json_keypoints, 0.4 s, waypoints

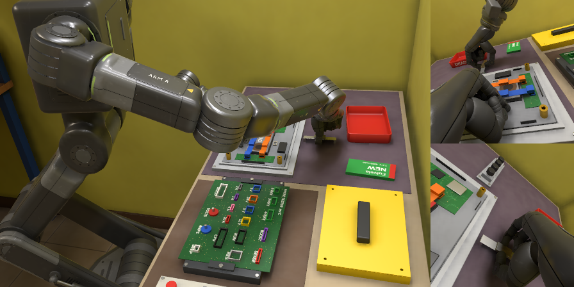R 562 22 -5, 0 5 -100, 28 96 5, 2, tips 17 34 106, 18 57 108, 7 45 63, -10 43 56, -22 42 51. L 349 1 16, 24 -42 -87, -96 1 -27, 0, tips 21 -44 80, 18 -45 123, 6 -44 74, -10 -40 66, -23 -38 60. Base. Camera 362 -992 636, -7 85 -53, 99 2 -10
{"right": {"points": [562.3, 16.0, 114.6, 558.9, 11.5, -5.7, 565.0, 32.5, -4.7], "thumb": [17.5, 34.1, 105.8], "index": [18.4, 57.3, 107.9], "middle": [6.5, 44.7, 63.0], "ring": [-10.1, 43.4, 55.6], "little": [-22.1, 42.2, 50.9]}, "left": {"points": [320.3, 51.7, 121.0, 339.8, 0.8, 13.6, 359.0, 0.6, 19.1], "thumb": [21.4, -43.7, 80.3], "index": [17.8, -44.9, 123.5], "middle": [5.9, -43.6, 74.4], "ring": [-10.1, -39.7, 66.3], "little": [-22.5, -38.3, 60.2]}, "base": [0.0, 0.0, 0.000]}

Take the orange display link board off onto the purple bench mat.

{"right": {"points": [563.2, 15.8, 117.2, 559.8, 11.6, -3.2, 565.8, 32.2, -2.1], "thumb": [17.5, 33.6, 105.4], "index": [18.4, 57.4, 107.9], "middle": [6.5, 44.3, 63.0], "ring": [-10.4, 42.8, 55.8], "little": [-21.7, 42.2, 51.1]}, "left": {"points": [321.3, 50.8, 107.9, 338.4, 1.7, -0.7, 357.7, 1.3, 4.3], "thumb": [21.5, -44.2, 80.4], "index": [16.7, -49.5, 125.0], "middle": [5.9, -43.6, 74.3], "ring": [-10.1, -39.7, 66.2], "little": [-22.4, -38.3, 60.7]}, "base": [0.1, 0.0, 0.000]}
